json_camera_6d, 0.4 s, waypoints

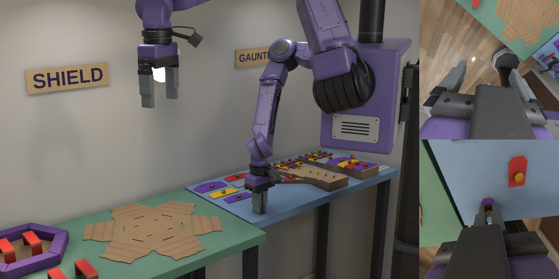R 163 226 1598, 2 96 28, 77 -19 60, 14. L -112 -95 1109, 2 96 28, 44 -26 86, 94. Base. Camera 687, -2 -96 -28
{"right": {"position": [0.163, 0.226, 1.598], "rotation": [-0.632, -0.208, 0.746, 0.775, -0.191, 0.603], "gripper": 0.014}, "left": {"position": [-0.112, -0.095, 1.109], "rotation": [-0.900, -0.108, 0.423, 0.436, -0.262, 0.861], "gripper": 0.094}, "base": [0.000, 0.000, 0.000]}

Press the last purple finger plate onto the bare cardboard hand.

{"right": {"position": [0.171, 0.181, 1.604], "rotation": [-0.631, -0.208, 0.748, 0.776, -0.189, 0.602], "gripper": 0.010}, "left": {"position": [-0.112, -0.095, 1.109], "rotation": [-0.900, -0.108, 0.423, 0.436, -0.262, 0.861], "gripper": 0.094}, "base": [0.000, 0.000, 0.000]}
